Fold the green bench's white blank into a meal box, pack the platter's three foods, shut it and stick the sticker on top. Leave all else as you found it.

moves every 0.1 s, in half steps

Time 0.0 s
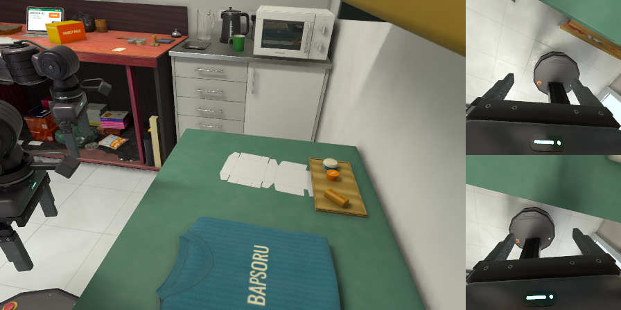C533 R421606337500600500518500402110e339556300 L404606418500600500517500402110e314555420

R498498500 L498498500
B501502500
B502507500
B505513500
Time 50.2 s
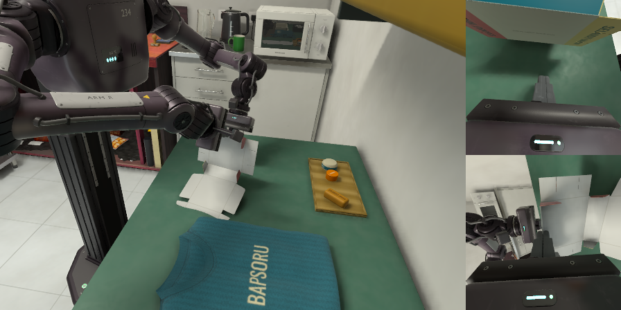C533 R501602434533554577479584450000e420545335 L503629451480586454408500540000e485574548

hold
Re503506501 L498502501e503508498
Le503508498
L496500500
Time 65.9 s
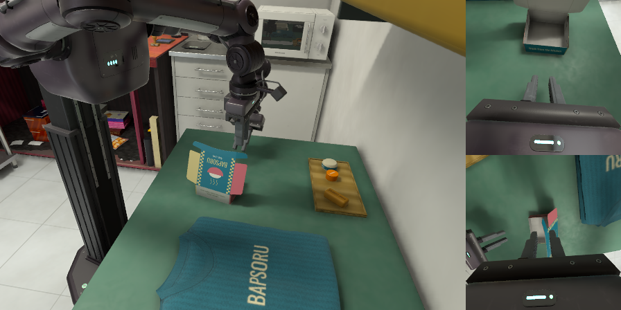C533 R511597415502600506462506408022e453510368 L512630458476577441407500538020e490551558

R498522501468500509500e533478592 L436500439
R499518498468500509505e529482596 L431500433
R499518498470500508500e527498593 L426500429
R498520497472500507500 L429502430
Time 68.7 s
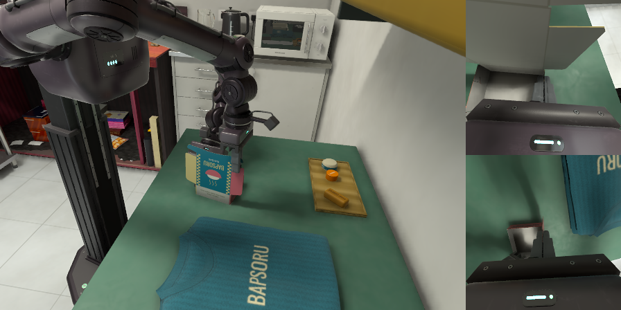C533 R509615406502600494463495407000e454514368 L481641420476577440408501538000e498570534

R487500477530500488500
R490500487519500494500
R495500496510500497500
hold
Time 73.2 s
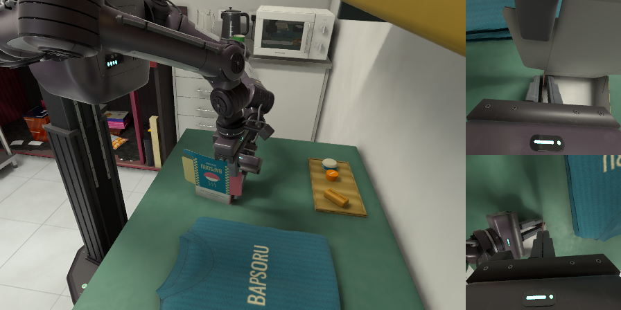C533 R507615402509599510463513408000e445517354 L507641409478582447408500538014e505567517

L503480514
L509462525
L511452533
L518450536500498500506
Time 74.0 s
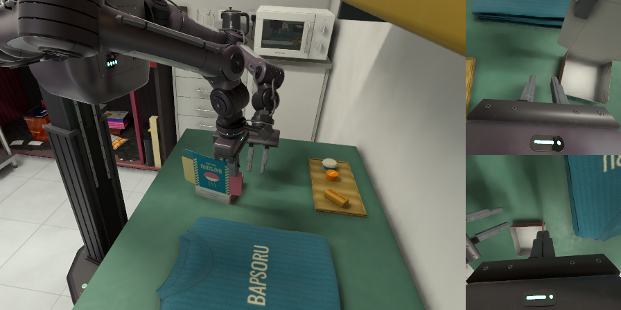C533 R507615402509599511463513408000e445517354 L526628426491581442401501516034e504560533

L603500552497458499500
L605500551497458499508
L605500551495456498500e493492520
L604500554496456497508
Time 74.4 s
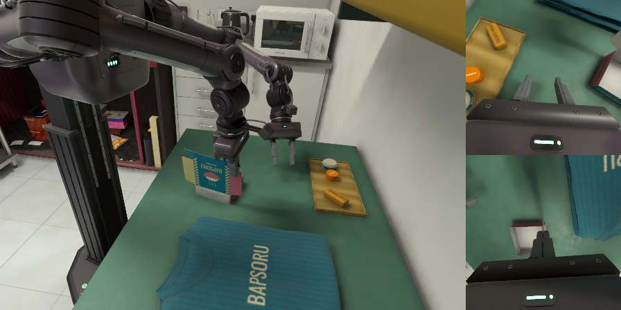C533 R507615402509599511463513408000e445517354 L550629437511579440401501483050e501559540

L604498554496458497500
L602498555497456499507
L602498555496456500500
L601500553496458497507
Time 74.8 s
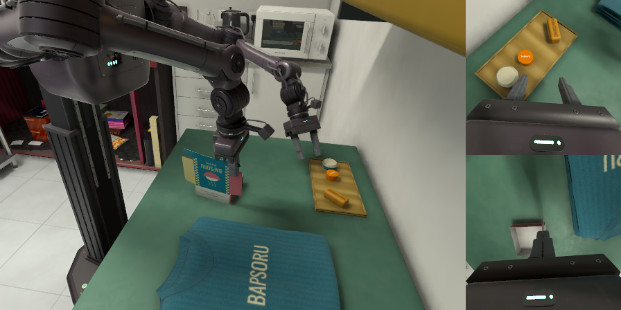C533 R507615403509599510463513408000e445517354 L571629448528577443410500456058e500559541

L597500554496460497500
L584498547497464499500
L548496528499478498500
L513496507
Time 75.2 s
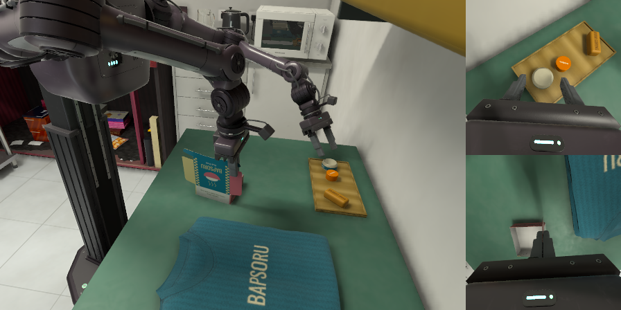C533 R507615403509599511463513408000e445517354 L589629458542576451424500435065e501560538

hold
L495498498500500500500
L496500497
L501512493
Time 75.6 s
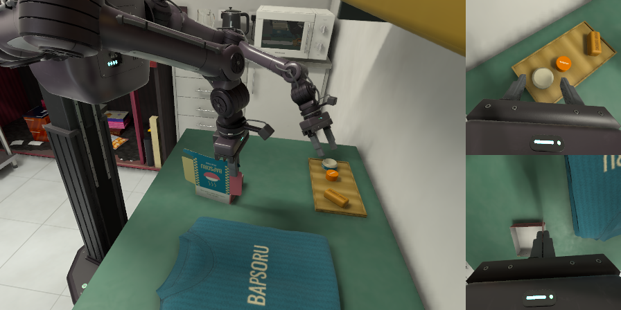C533 R507615403509599510463513408000e445517354 L588629458542576451424500435065e501560538

L506526485
L507532484
L507530487
L505528488
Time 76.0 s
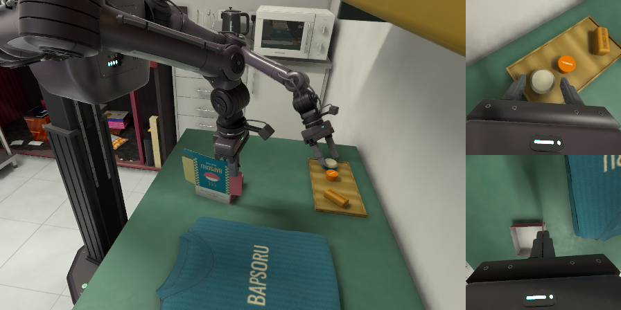C533 R507615402509599511463513408000e445517354 L591637455542576451424500435065e502563533

L504524491500500500497
L500512496
L497502499
hold
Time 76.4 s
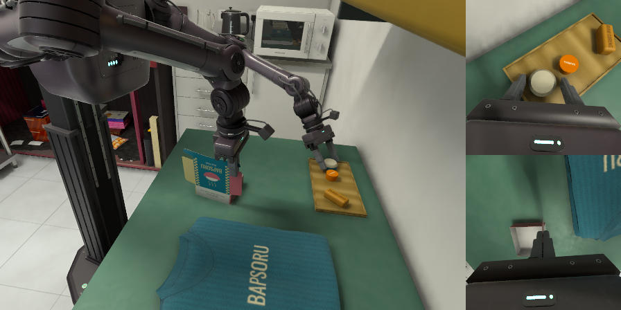C533 R507615403509599511463513408000e445517354 L591640454542576451424500435065e503565530

hold
L497498499500500500497
hold
L497496499502500499497
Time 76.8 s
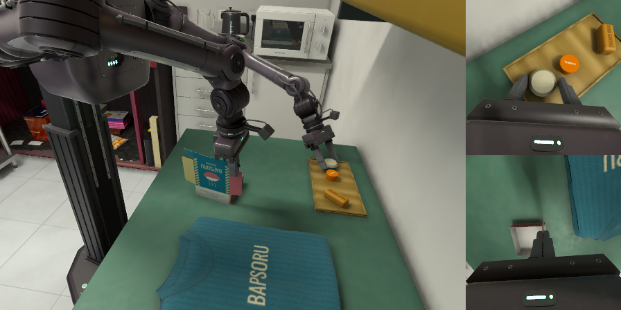C533 R507615403509599510463513408000e445517354 L591640454542576451424500435056e503565530

hold
L496498500499500498497
hold
L497498499500500500497
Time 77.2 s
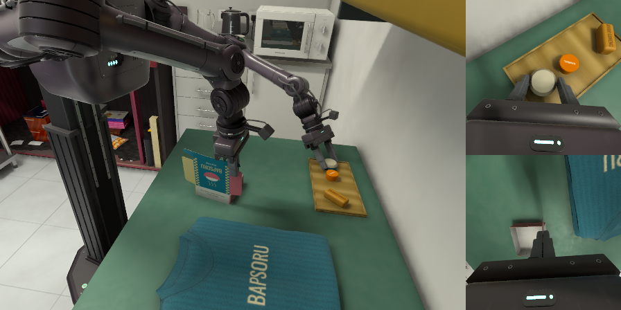C533 R507615403509599510463513408000e445517354 L591640454542576450424500435053e502565531

hold
L496496497500500500497
hold
hold
L498494501
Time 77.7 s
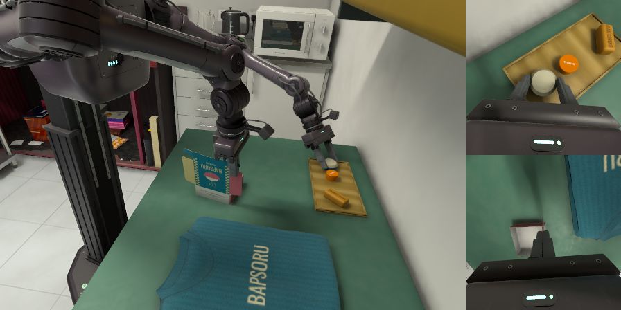C533 R507615403509599510463513408000e445517354 L591640454542576451424500435051e503565530

L498470501e507484501
L492446498
L465438487500510500500
L435446479500520500500
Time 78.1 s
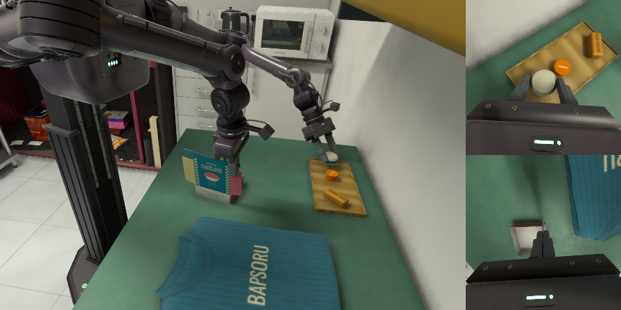C533 R507615403509599511463513408000e445517354 L588631453541576449422500437051e502561535

L411466472500526500500
L395490465500530500500
L389500461500534500500
L388502464500534500500
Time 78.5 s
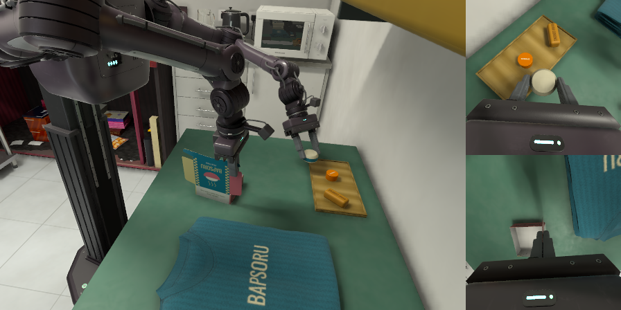C533 R507615403509599510463513408000e445517354 L567627446529576442410500456051e499559543

L389502466500534500500e491496517
L388502464500534500500e496496509
L388500464500534500500
L386500465500534500500
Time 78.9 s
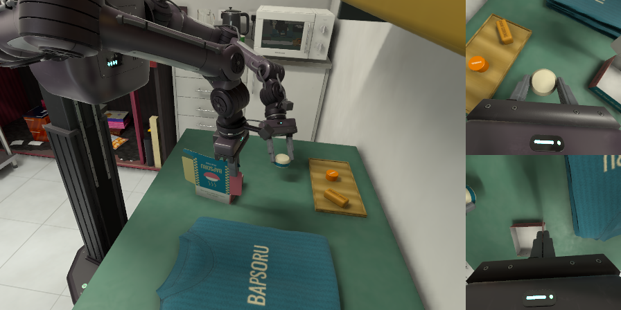C533 R507615403509599511463513408000e445517354 L543628438513576436402500480051e497559546

L389500466500534500500
L390502468500534500500
L389502466500534500500
L391502465501532502500
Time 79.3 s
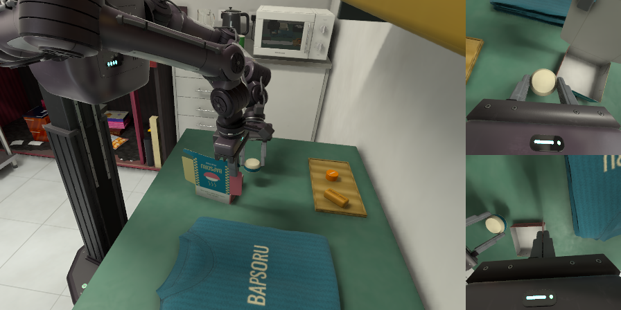C533 R507615403509599510463513408000e445517354 L519628431497576435400501506051e496560546

L397502455501528502500
L410506445500522500500e517520453
L437508441500514500500e519520448
L467506445e516520450
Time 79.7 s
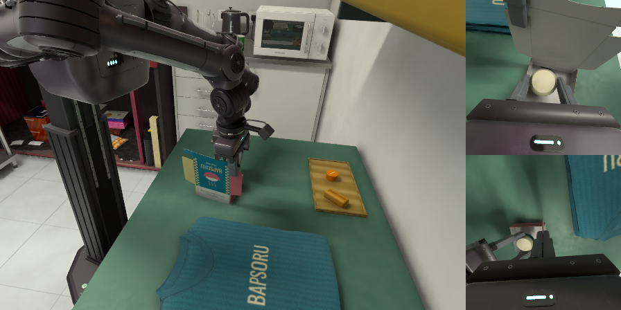C533 R507615402509599510463513408000e446517354 L500630420486576437403500522051e500565537

L485504469e508512470
L495500491
hold
hold
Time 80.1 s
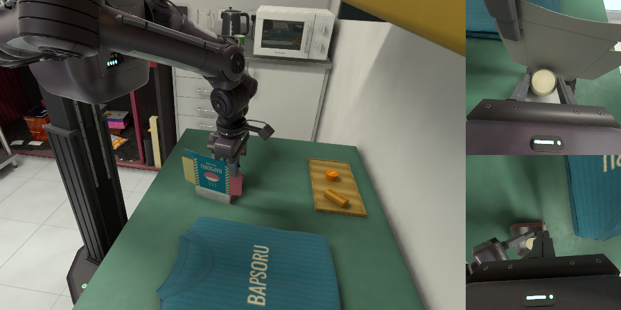C533 R507615402509599511463513408000e445517354 L499630416485576437403500523051e501566533

hold
hold
L500516500500496500500
L500532500500494500500
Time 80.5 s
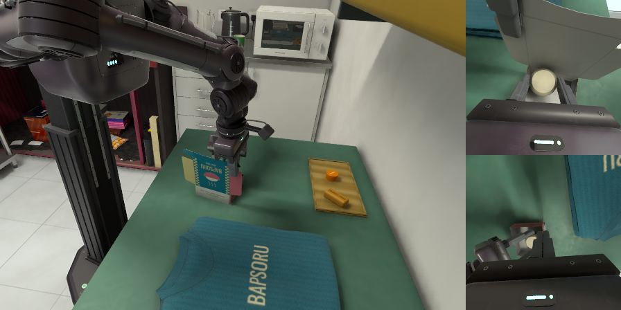C533 R507615402509599511463513408000e445517354 L499633416486576437402500521051e500567533

L496540500500496500500
L498540501
L498534501
L497524499499500498505
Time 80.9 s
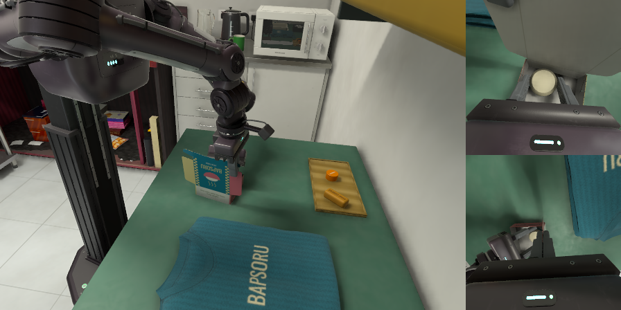C533 R507615402509599511463513408000e445517354 L499641416487576437402500520051e499570533

L497510499
hold
hold
L498496501
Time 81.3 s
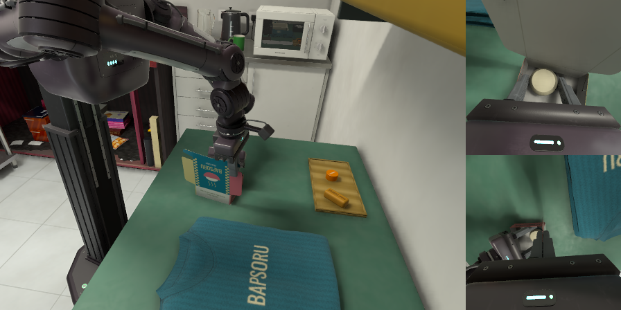C533 R507615402509599510463513408000e445517354 L499642416487576436402500520056e498571533

L498476501
L503452501500498500500
L519442505501492502500
L542444513504482503500
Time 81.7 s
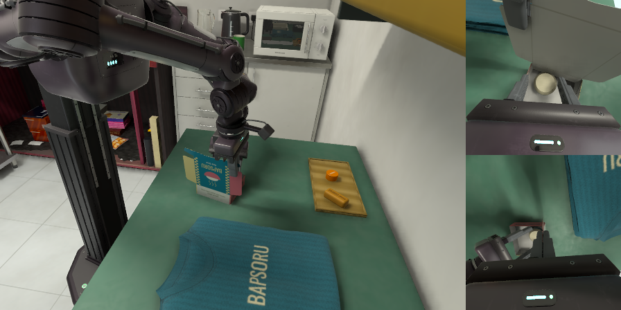C533 R507615402509599510463513408000e445517354 L502632417490576436401499515056e499568534

L573464519508470502500
L594486525510462506497e511480499
L605494528510456506500
L608496529512456505500
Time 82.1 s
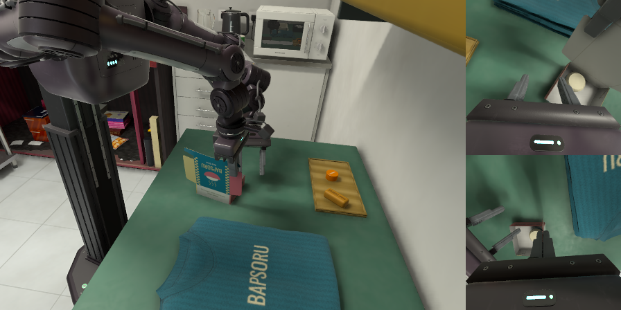C533 R507615402509599510463513408000e445517354 L523629422505581441401495485053e501563535

L605496528512456505500
L605496528512456505500
L606494530511456503500
L604494531511456503500
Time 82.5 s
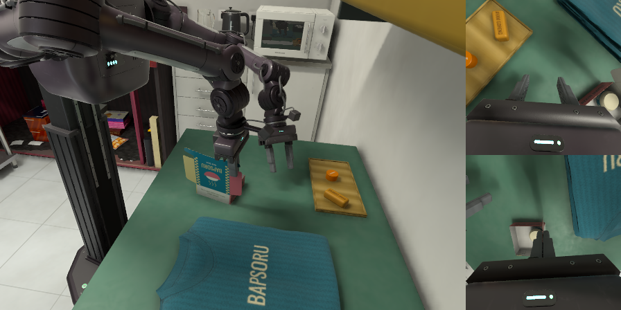C533 R507615402509599510463513408000e445517354 L547628429520586453412494453053e503562531

L603496532512456505500
L602496530512456505500e522484446
L602494530512456505500e523480439
L603494532512456505500e522480428
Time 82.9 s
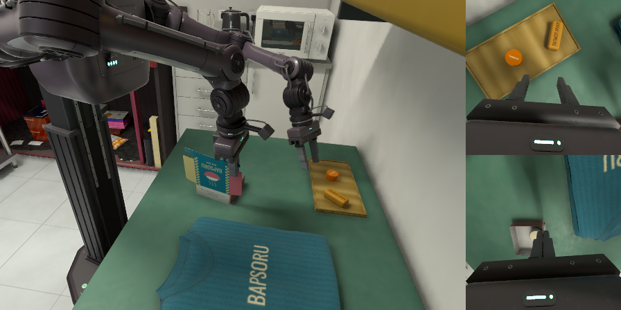C533 R507615402509599510463513408000e445517354 L568628435528590467430496429053e508559521

L598494532511458503500
L587494529511462503500
L551496517507476501500
hold
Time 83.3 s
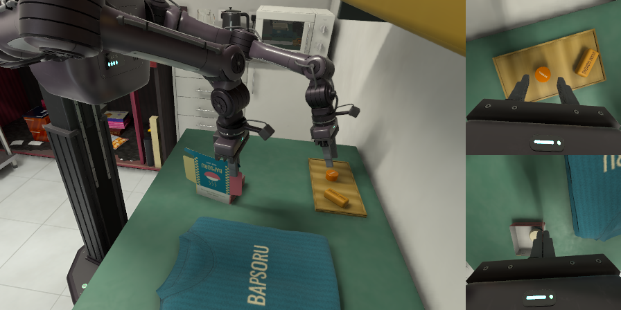C533 R507615402509599511463513408000e445517354 L586627440532593482451500413053e511554506

hold
L497498502
hold
L497500499
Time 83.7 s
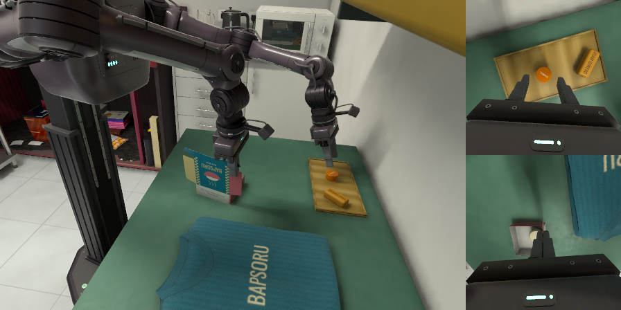C533 R507615402509599510463513408000e445517354 L586627441533593482451500413053e511555507

L500514496
L502530495
L503538494
L504536495
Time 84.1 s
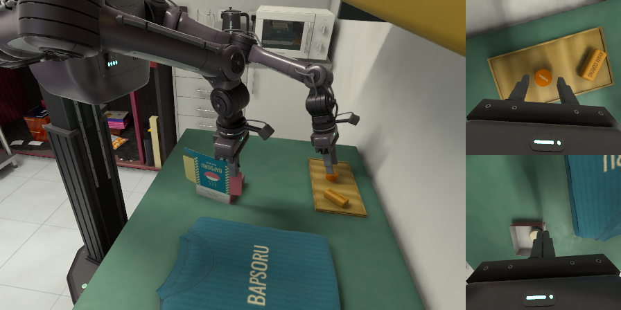C533 R507615402509599511463513408000e445517354 L588634440533593482451500413053e510556503

L503532496
L501526497500500500497
L499514498
hold
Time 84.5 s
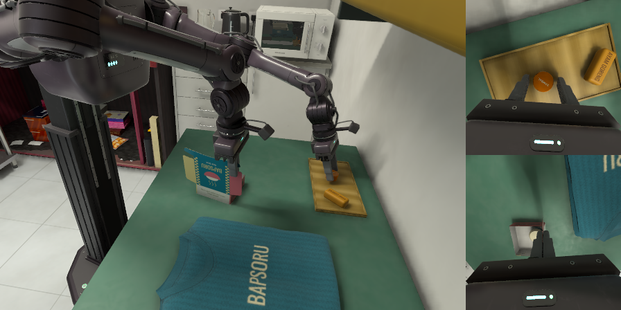C533 R507615402509599511463513408000e445517354 L589639439533593482451500413053e509558499

hold
hold
L494498501500500500497
hold
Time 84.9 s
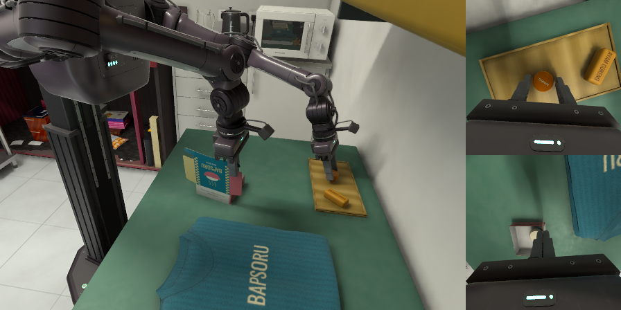C533 R507615402509599511463513408000e445517354 L588639439533593482451500413047e509558499

L497496502500500500497
hold
L496496500500500500497
hold
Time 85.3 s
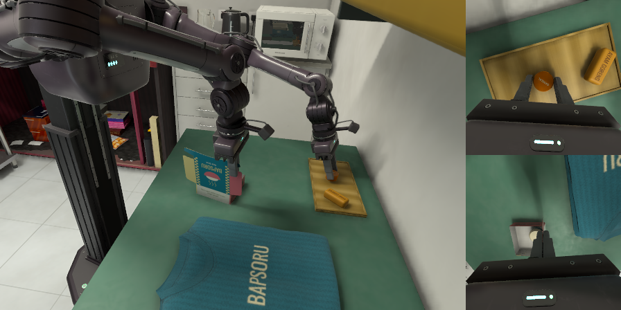C533 R507615402509599511463513408000e445517354 L588639439532593482451500413041e509558499

L496498500500500500497
hold
L496498500500500500497
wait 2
L496494500
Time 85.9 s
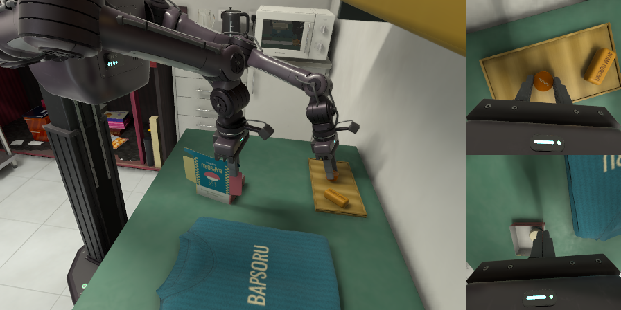C533 R507615402509599511463513408000e445517354 L588639439532593482451500413037e509558499

R496500500501490497500 L496470500
R497500502502476495500 L491446500499502498500
R495500503501452490500 L464440497500516500500
R496500505499430487500e495486498 L433448492500530500500
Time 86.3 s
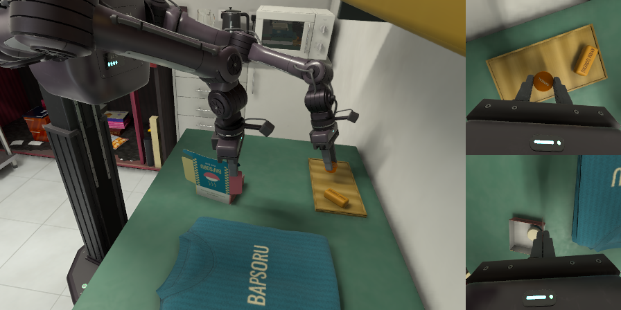C533 R507615403511599513482515403000e444516353 L585630438532593480447500415037e510556505

R494500506498420485500 L408470487500542500500
R493500504497420483500 L391494486500550500500e493506557
R492500502498420480500 L385506482501554502500
R489500501498420480500e490482499 L385506482501554502500
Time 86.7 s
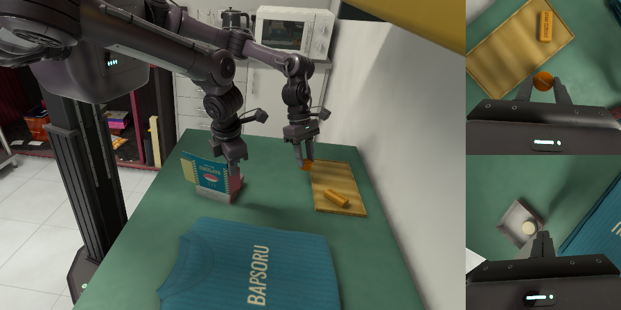C533 R506614404513597520550511414000e441513351 L561627435521593469418500443037e509557519

R489500501497420479500 L385506482500554500500
R487500501496420477500e487502489 L383506483500556500500
R486502499495420475500e487510485 L383504483501556502500
R487502498495424475500e485514481 L386504484501554502500
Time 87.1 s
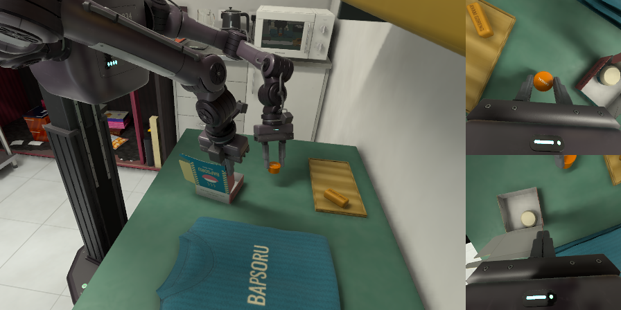C533 R504615404516595527591497458000e438511349 L536628431507593464402501482037e506559526

R489502497495442480500e489514485 L385504487500554500500
R492502498497462486500 L385504487498552501500
R496500500496480493500 L389504486499550503500
L402506489501546502500
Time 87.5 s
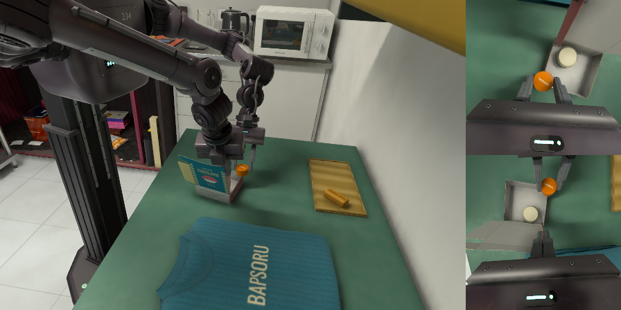C533 R502615404516594529598488482000e435512346 L511630428492593463402500521037e505560527

L442502494500528500500
L478500498500510500500
hold
hold
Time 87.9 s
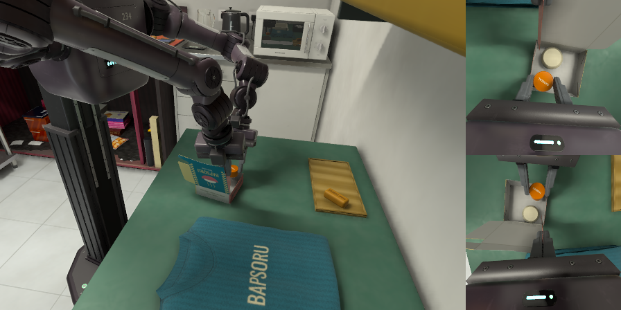C533 R502615404516594529598489482000e436512347 L506630428489593464404500529037e506561526

hold
hold
R497500499501496497518 L494512501500496500500
R497500499501494497500 L489528501500492500500
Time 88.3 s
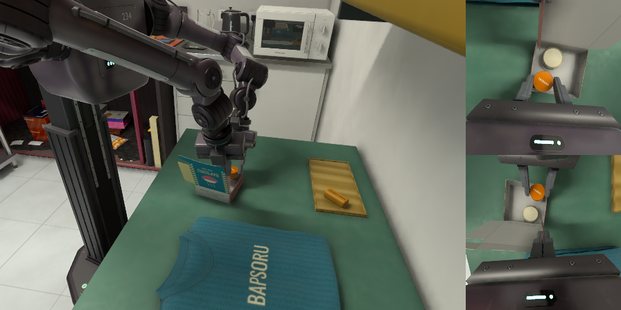C533 R502615404516594530598488483000e435512346 L506632428490593464404500527037e505561526

R500500500501506502500 L492540502500494500500e496512500
R502500499503520505500 L497542502
R503498498506534510500 L501534502
R503498498507540512500 L498524501
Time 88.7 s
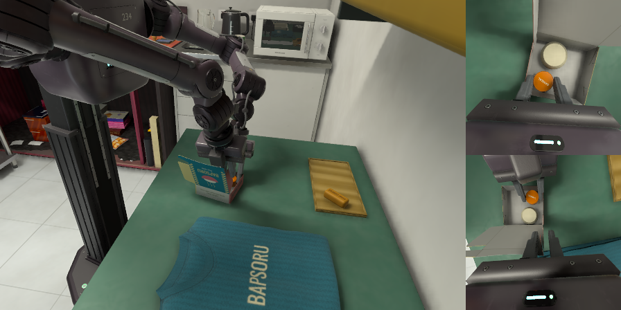C533 R503615403516594530595494469018e435514346 L506640428490593464403500525037e504564526

R503498501506534510500
R500498500504522507482 L497502499500500500505
R500498500502510503500
hold
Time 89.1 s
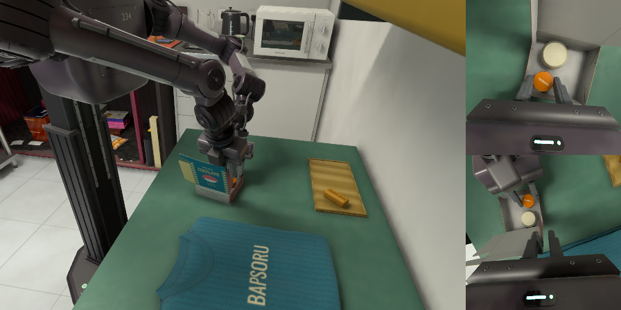C533 R504615403516594530588500452015e435516345 L506641428490593464403500525037e504565526

hold
hold
hold
hold
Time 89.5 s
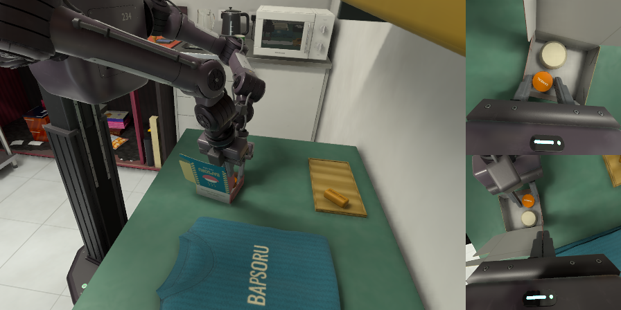C533 R504615403516594530588500453000e435516345 L505641428490593464403500525042e504565526

L498500501
L498494501
R496498500499494498500 L498474501
R496498500497488495500 L501452502499498498500
